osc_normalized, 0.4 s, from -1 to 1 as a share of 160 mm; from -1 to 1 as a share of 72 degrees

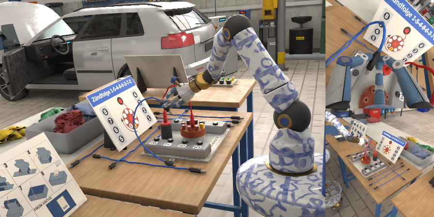R 616 -258 1044, 86 8 -51, 11 -99 3, 9, tips 0 -27 145, 5 0 147, -5 1 147. Base. Camera -28 1111 1496, 42 -86 -30, -91 -41 -9

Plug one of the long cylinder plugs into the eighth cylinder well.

[0.333, 0.090, -0.433, 0.022, -0.108, 0.016, 0.59, 0.000, 0.000, 0.000, 0.000, 0.000, 0.000, 0.000, 0.000, 0.000, 0.000, 0.000, 0.000]
